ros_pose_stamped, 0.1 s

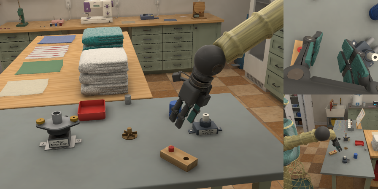R 702 -24 106, 38 14 -92, 31 -95 -2, 46. Base. Camera -74 411 563, 86 -33 -39, -37 -93 -3
pose: {position: {x: 0.7023, y: -0.0238, z: 0.1061}, orientation: {x: -0.967, y: -0.153, z: -0.202, w: 0.040}}
gripper: {position: 0.0457}
base: {forward: 0.0000, left: 0.0000, turn_left: 0.000}

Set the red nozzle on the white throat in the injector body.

pose: {position: {x: 0.6797, y: 0.0155, z: 0.0934}, orientation: {x: -0.956, y: -0.183, z: -0.223, w: 0.051}}
base: {forward: 0.0001, left: 0.0000, turn_left: 0.000}
